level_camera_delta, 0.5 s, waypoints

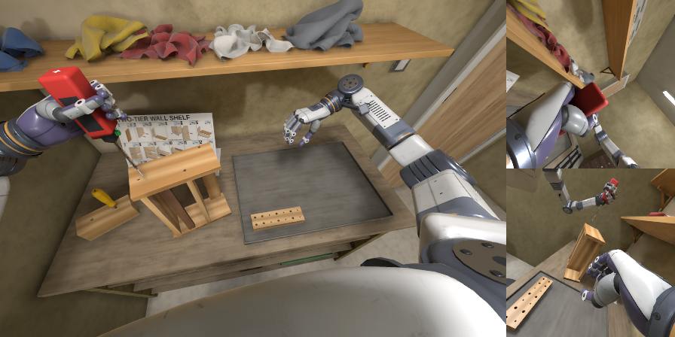R 145 426 445, -33 90 -29, -90 -39 -20, 30, tips 15 24 124, 21 69 125, 4 69 126, -12 70 122, -28 72 109. L -245 165 270, 97 -19 -17, -16 6 -99, 0, tips 19 -41 118, 21 -54 120, 6 -43 118, -11 -42 111, -28 -61 110. Base. Head -14 52. Camera 737, 0 79 61, 100 0 0

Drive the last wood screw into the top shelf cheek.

R500500500500500500501t500500500m500500500r500500500l500500500 L477519502505500506500t501462475i499520492m500502499r500501499l505504499 B500500500 E501500
